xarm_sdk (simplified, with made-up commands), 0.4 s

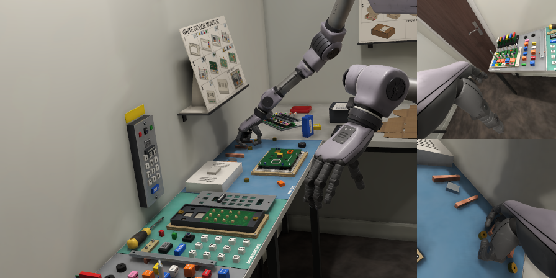R 288 -648 13, 0 1 -100, 90 -44 0, 15, tips 15 25 109, 23 67 109, 5 43 75, -11 40 66, -27 38 60. L 593 424 283, 0 0 -100, -100 0 0, 96, tips 15 12 123, 26 -105 124, 5 -106 125, -16 -106 122, -40 -102 103. Base. Camera 1113 1197 706, -31 -90 -30, -93 36 -11
right.set_servo_cartesian([288.4, -648.5, 13.3, -179.8, -0.3, 64.0])
right.set_gripper_position(132)
right.move_thumb(15.4, 25.2, 108.8)
right.move_index(22.7, 67.0, 109.5)
right.move_middle(5.0, 43.3, 74.6)
right.move_ring(-11.3, 39.9, 66.4)
right.move_little(-27.1, 37.8, 59.8)
left.set_servo_cartesian([592.6, 424.5, 282.8, -180.0, 0.0, -90.0])
left.set_gripper_position(850)
left.move_thumb(15.0, 12.0, 123.1)
left.move_index(25.9, -105.4, 124.4)
left.move_middle(5.0, -106.2, 125.3)
left.move_ring(-16.1, -106.4, 121.7)
left.move_little(-39.7, -102.0, 103.2)
base.move(0.0, 0.0, 0.0)

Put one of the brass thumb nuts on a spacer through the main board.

right.set_servo_cartesian([288.1, -648.5, 1.6, -179.8, -0.3, 63.9])
right.set_gripper_position(130)
right.move_thumb(15.5, 25.2, 108.0)
right.move_index(22.5, 66.6, 109.6)
right.move_middle(5.0, 43.3, 74.8)
right.move_ring(-11.4, 39.9, 65.8)
right.move_little(-27.1, 37.8, 60.0)
left.set_servo_cartesian([592.5, 424.6, 282.8, -180.0, 0.0, -90.0])
base.move(0.1, -0.1, 0.0)
